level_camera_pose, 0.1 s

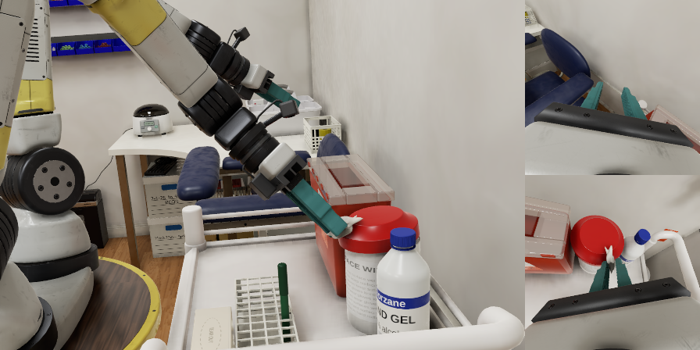R 86 301 777, 66 73 -19, 19 -41 -89, 16. L 44 182 1269, 69 58 45, 54 0 -84, 42. Camera 1341, -2 27 96, 100 7 0
R522575444566573481519459411016 L511546567569558545554500416042

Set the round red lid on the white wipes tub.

R523575444564575481521460411012
